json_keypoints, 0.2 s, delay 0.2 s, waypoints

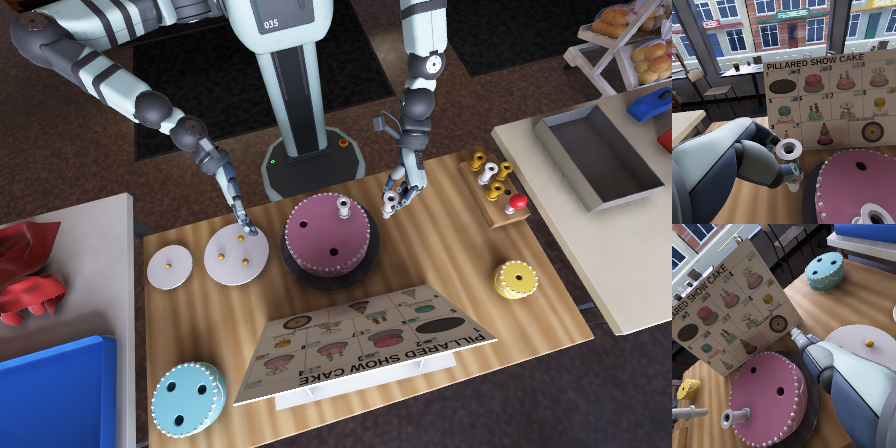R 549 -156 207, 36 88 -31, 66 -47 -58, 23, tips 46 87 63, 22 120 81, 4 126 89, -15 122 82. L 630 100 197, 21 -63 -75, -95 -32 1, 7, tips 12 -27 104, 13 -56 105, 6 -38 54, -8 -36 48. Base. Camera 910 -72 799, -40 7 -91, 28 96 -5
{"right": {"points": [506.7, -261.7, 244.3, 535.2, -145.8, 219.3, 563.6, -166.2, 194.2], "thumb": [46.3, 87.4, 62.7], "index": [22.1, 120.1, 81.1], "middle": [3.9, 125.9, 89.5], "ring": [-14.6, 121.7, 82.2]}, "left": {"points": [604.6, 175.3, 286.5, 616.8, 95.2, 197.0, 642.6, 104.0, 196.7], "thumb": [12.3, -26.7, 104.5], "index": [12.7, -55.5, 105.0], "middle": [5.6, -37.6, 54.0], "ring": [-8.3, -35.7, 48.3]}, "base": [0.0, 0.0, 0.000]}

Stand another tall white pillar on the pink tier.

{"right": {"points": [506.3, -261.7, 244.2, 535.2, -145.9, 219.4, 563.5, -166.3, 194.2], "thumb": [46.4, 87.4, 62.7], "index": [22.0, 120.0, 81.9], "middle": [3.8, 129.0, 85.3], "ring": [-14.9, 121.0, 83.1]}, "left": {"points": [633.7, 73.8, 274.9, 649.8, -5.1, 185.3, 668.7, 1.4, 185.2], "thumb": [12.8, -33.9, 102.5], "index": [13.7, -48.4, 103.2], "middle": [5.6, -37.6, 54.2], "ring": [-8.2, -34.9, 48.1]}, "base": [0.1, -0.3, 0.000]}
